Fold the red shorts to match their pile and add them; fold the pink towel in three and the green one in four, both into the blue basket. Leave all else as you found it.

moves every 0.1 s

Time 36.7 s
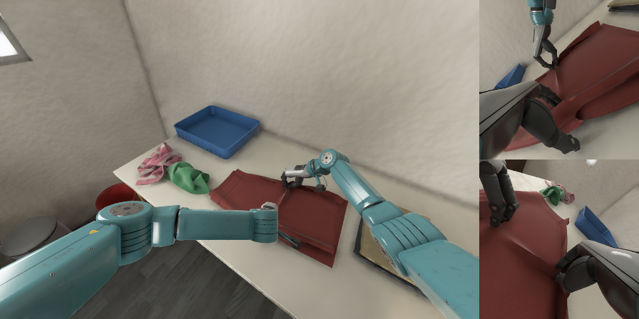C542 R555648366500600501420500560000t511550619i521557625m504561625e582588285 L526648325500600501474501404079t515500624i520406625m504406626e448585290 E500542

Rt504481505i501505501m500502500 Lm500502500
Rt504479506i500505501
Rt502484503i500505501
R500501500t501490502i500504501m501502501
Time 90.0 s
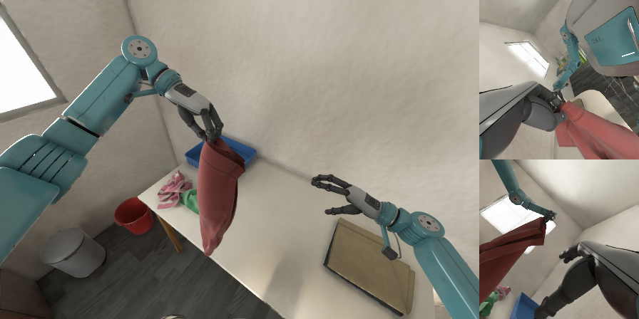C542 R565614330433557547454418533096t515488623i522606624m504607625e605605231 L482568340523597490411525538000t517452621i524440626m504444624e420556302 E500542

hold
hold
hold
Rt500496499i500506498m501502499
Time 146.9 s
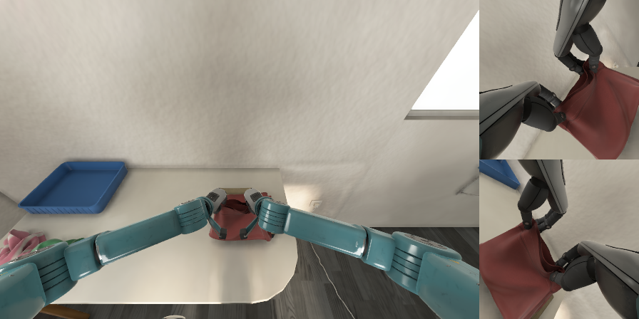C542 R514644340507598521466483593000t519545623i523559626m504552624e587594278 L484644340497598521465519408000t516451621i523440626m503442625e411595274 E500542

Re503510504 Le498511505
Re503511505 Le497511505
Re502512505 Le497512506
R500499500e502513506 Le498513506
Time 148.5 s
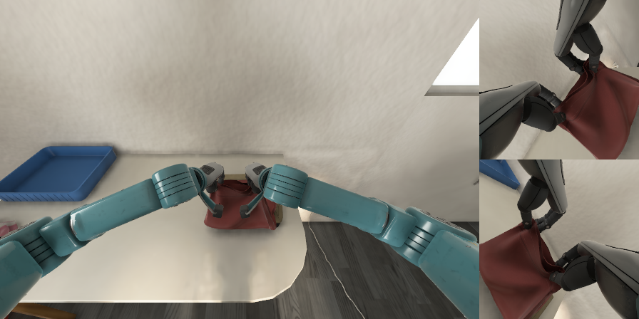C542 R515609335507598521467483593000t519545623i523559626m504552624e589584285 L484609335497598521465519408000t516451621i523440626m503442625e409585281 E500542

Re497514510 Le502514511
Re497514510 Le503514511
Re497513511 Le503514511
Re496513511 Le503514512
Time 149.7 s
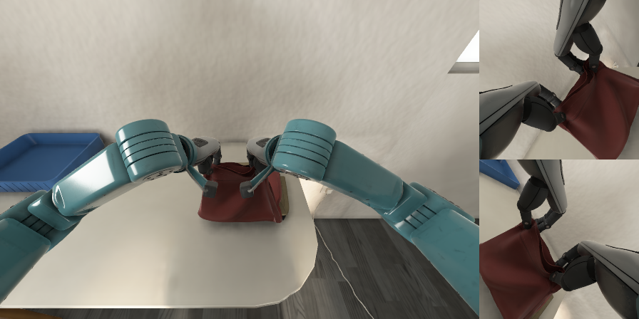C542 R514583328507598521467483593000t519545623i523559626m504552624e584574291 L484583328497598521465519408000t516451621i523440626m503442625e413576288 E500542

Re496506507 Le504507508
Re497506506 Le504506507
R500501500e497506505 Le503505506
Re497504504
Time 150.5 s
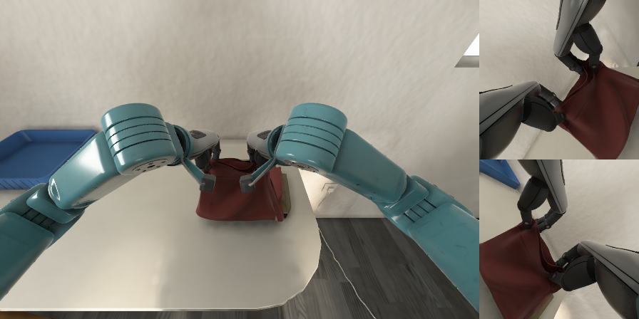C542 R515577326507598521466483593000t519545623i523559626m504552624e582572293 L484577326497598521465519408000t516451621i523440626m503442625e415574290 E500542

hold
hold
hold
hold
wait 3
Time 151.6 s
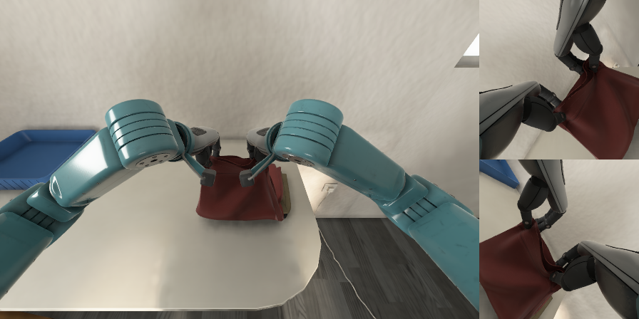C542 R514578329507598521466483593000t519545623i523559626m504552624e582571293 L483577329497598521465519408000t516451621i523440626m503442625e414573290 E500542

R500501522502500500500 L500502522501499500500
R500501522 L500502522502499500500
R500502522502500500500 L500502522
R499502522 L499502522502500500500
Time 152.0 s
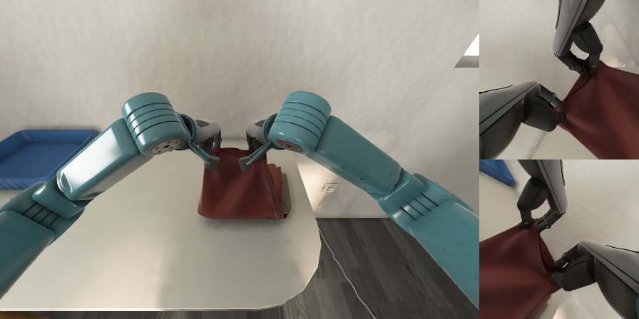C542 R515578339508597523467481592000t519545623i523559626m504552624e582571294 L483578339497597523466520408000t516451621i523440626m503442625e415573291 E500542

R499503522 L499503522
R499505523502500500500 L500506523
R500507524 L500508524501500500500
R500511524 L499511524
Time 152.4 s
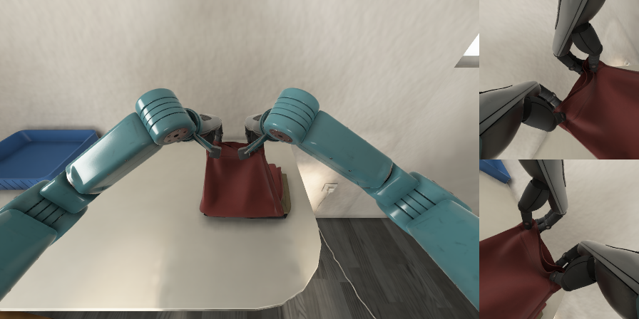C542 R514580349508597524466479592000t519545623i523559626m504552624e581571294 L483580349497597524466522408000t516451621i523440626m503442625e416573291 E500542

R500515525501499500500 L499515525502500500500
R499518525 L499518525
R499520525502500501500 L500520525
R500521524 L500521524501500500500
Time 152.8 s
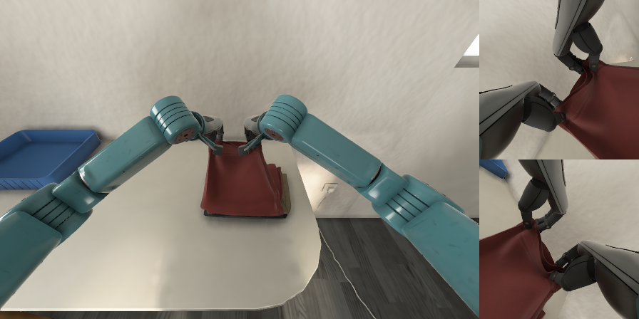C542 R514587359508596526466478592000t519545623i523559626m504552624e579572294 L483588360496597525466523409000t516451621i523440626m503442625e418575291 E500542

R500522523 L499522523502500500500
R500522521501500500500 L499522521e503504500
R499521520502500500500 L500522519e504503500
R499521518 L500521518501500500500
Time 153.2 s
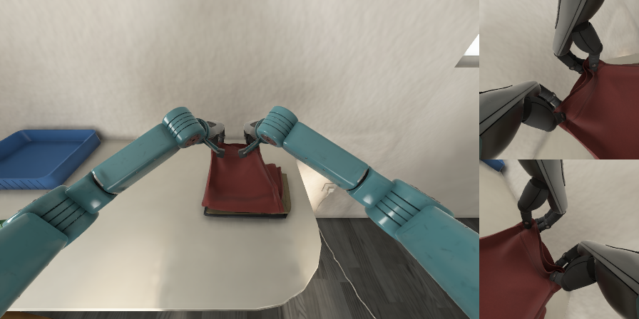C542 R514597369508596527466477591000t519545623i523559626m504552624e577575293 L483597369496596527466524409000t516451621i523440626m503442625e420576291 E500542

R500521516 L500521516
R500522515 L499521515
R500522515 L500521515
R500522514e493501501 L500522514
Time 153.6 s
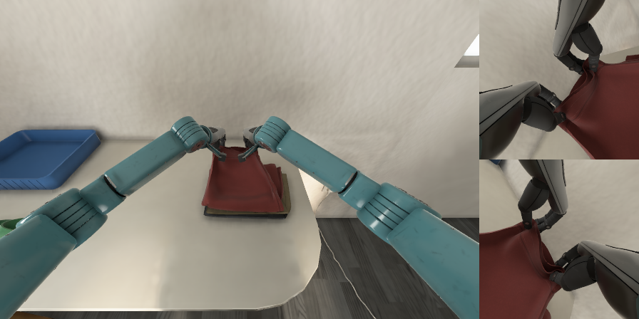C542 R514606375507596527466477591000t519545623i523559626m504552624e573577293 L483606376496596527466524409000t516451621i523440626m503442625e424578291 E500542

R500523513 L499524513
R499523513 L500524512
R500525511 L500525512
R500525510 L500525510
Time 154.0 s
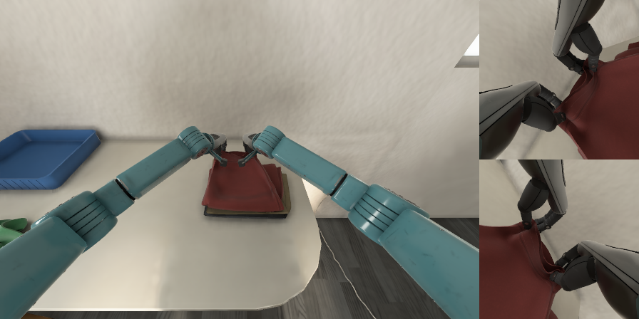C542 R514616381507596527466477591000t519545623i523559626m504552624e569578293 L483616381496596527466524409000t516451621i523440626m503442625e428580291 E500542

R500524509 L499524509
R500515505 L500515505
hold
R500500500
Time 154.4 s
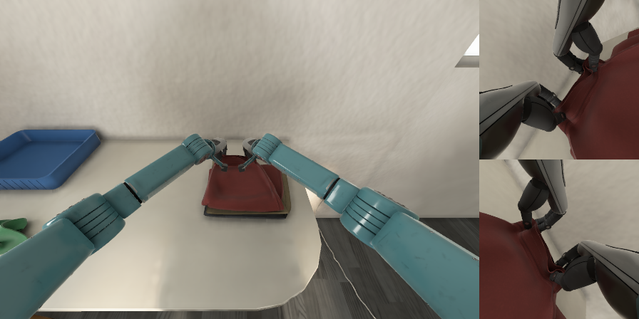C542 R514622383507596527466477591000t519545623i523559626m504552624e566579292 L483623383496596527466525409000t516451621i523440626m503442625e431582291 E500542

hold
hold
hold
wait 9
R500505502499501500500 L500505502
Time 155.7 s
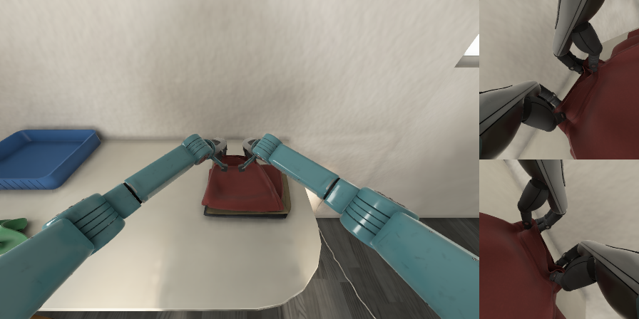C542 R514622383507596528466476591000t519545623i523559626m504552624e566579293 L483622383496596528466525409000t516451621i523440626m503442625e431582291 E500542

R500510504 L500510504499499499500
R500512504499501500500 L500512504498498499500
R500511504499502500500 L500511504498498500500
R500508503498502501500 L500508504498499500500
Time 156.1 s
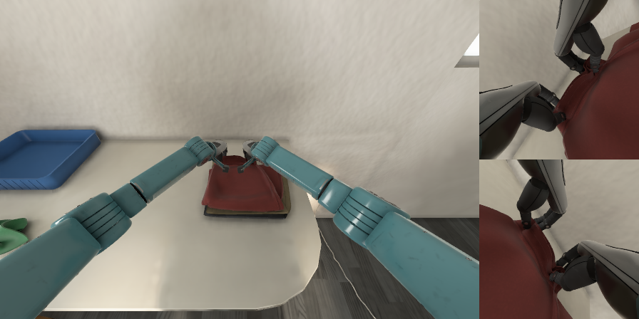C542 R514627385508596525468478592000t519545623i523559626m504552624e563579293 L483627385496597525468523408000t516451621i523440626m503442625e434582291 E500542

R500505503 L500507503499499500500t504473484
R501504503499501500500t500523488i497477490m501494497 L499505502499499500500t503481490i496522490m501510495
R500503503t498506497i498489496m501501500 L500502502t501499499i497510496m501504498
Rt496492502i499499499m501506502 Lt500512503i500503499m501499500
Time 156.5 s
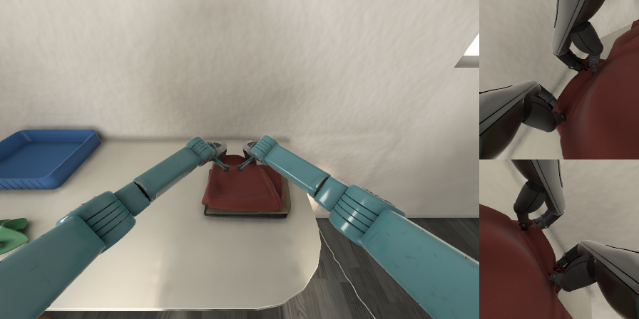C542 R514628386507597524470479593000t519544623i522559626m504554624e560578293 L483629386496597524469522407000t516454621i520438626m503443625e436581292 E500542

R501502502t496491502 L499500502t500514504i503504499
Rt496488502i499502499m500508501 L500500502t499515503i501501499m501496501
Rt497489500m500506500 L500500502t500512501
Rm500503500 Lt500510500m500498500
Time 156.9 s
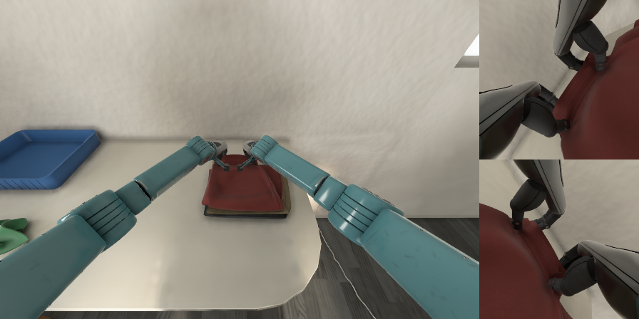C542 R514628386508597524470479593013t515534624i521561625m504562625e560578293 L483628387496597524469522408014t515468624i522440625m504439626e437581292 E500542

Rt498491500i500502500m500501500 Lt500509501i500498500m500498500
R500501501t499492501m500501500 Lt500508501i499497500
Rt499490501i500504500m500503500 L500501500t500509501i499496500m500496500
R500501502t500491501 L500501501
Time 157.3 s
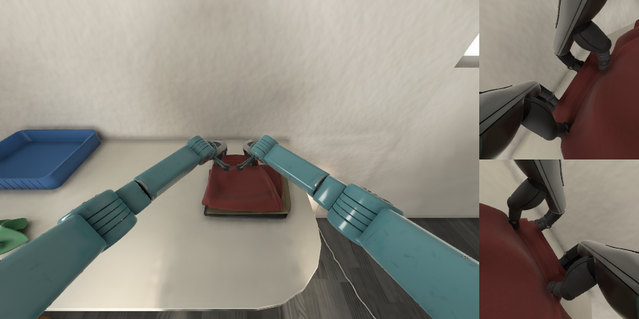C542 R514628387508597524470479593021t514528624i521564625m504564625e559578294 L483628387496597524469522408022t515473624i521436625m504436625e437580292 E500542

Rt500490501i500504500m500504500 L500501502t500508500i500497500m500497500
R500502502t500491501 Lt500508500i500497500m500497500
R500502502t500490501i500503500m500503500 L500502502t501508500i500496500m500497500
R501501503502500500500 L499501503502500500500
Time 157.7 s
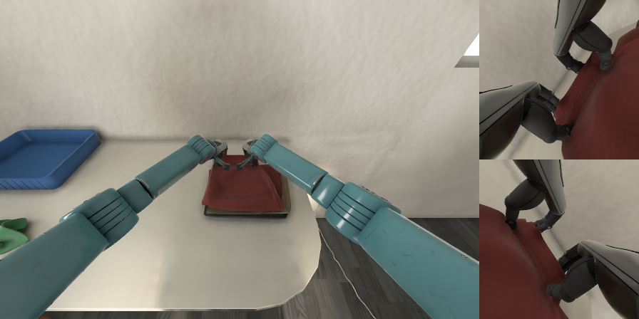C542 R514628388508597524469479593030t515524624i521568625m504568625e558577294 L483628388496597524469522408030t515477624i521432625m504432625e438580293 E500542

R501500504504500500500t500491501i500502500m500502500 L499500505504500500500t500507501i500497500m500497500
R501499506505500500500t500492501m500502500 L500498506505500500500m500498500
R501497508505500500500t499493501i500502500m500503500 L500496508505500500500t499505501i500498500m500497500
R501495509505500500500m500502500 L499494509505500500500t499503500
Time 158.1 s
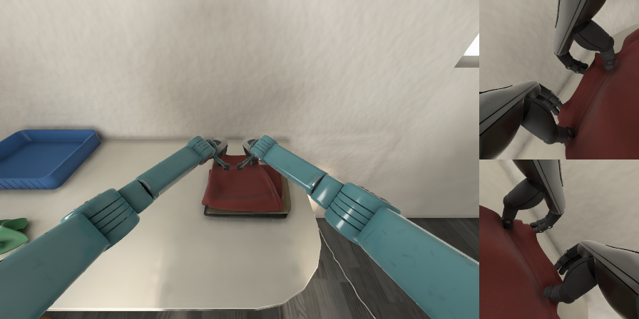C542 R514626391508595531470473591040t516516625i521570625m504571626e558577294 L483627391496595531469528409039t516483625i521430625m504429625e438580293 E500542

R501493509505500500500i500503500m500502500 L499492509505500500500i500498500m500498500
R501491507505500500500t499500500 L499491508505500500500t499500500
R501490506505499500500t499500499i500503500m500503500 L499490506505500500500t499498500i500497500m500498500
R502488504505500500500t500503499 L499488503505500500500t500497500
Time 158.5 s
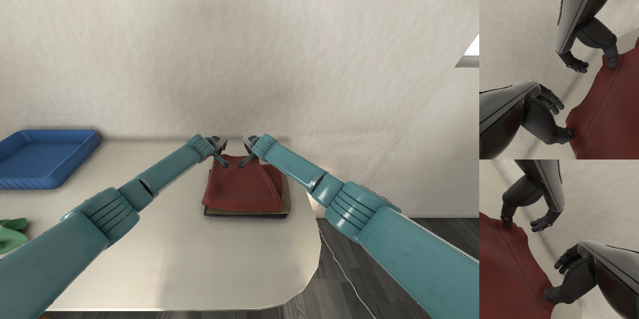C542 R514622394508593537469467589043t515515625i521573625m504573626e558576294 L482623394496593537469534411041t515483625i521427625m504427626e438579293 E500542

R502485502505500500500i500503500m500503500 L498485502505500500500t500498500i500497500m500497500
R503482500505500500500 L496482501505500500500
R504479500505500500500t500500501i500503500m500503500 L495479501505500500500t500501500i500497500m500497500e486498500
R505477500505500500500t500499500m500502500e515497501 L495477500505500500500i500498500e486496500
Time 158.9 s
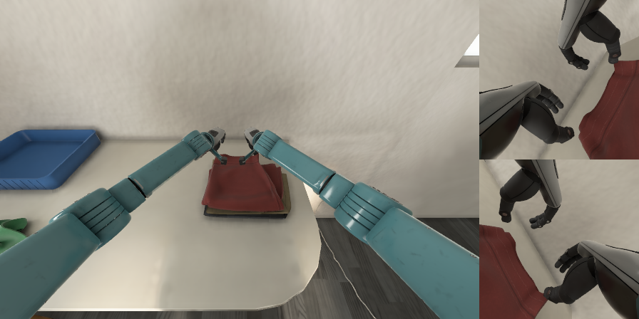C542 R516614394508590544469460587045t515517625i521576625m504576626e563577294 L480614394496590544469541414043t515482625i521424625m504424626e434579293 E500542

R505476501505500500500i500501500 L495476500505500500500
R504484500 L497484500t500501500
hold
hold
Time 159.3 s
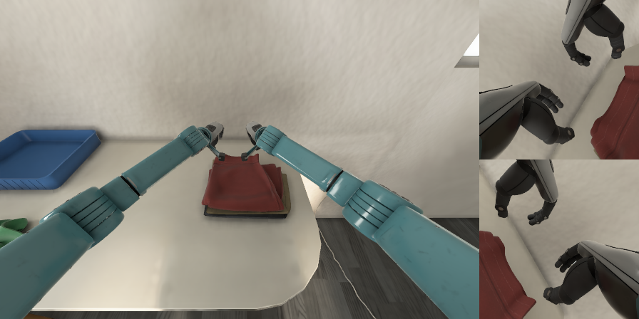C542 R517609394508588547469457585046t515516624i521577625m504577626e567576294 L479609395496588547469544416045t515483625i521423625m504423626e431579292 E500542

L500500500
hold
Lt505498500i500496500m500499500
Lt530483498i501481499m500488502
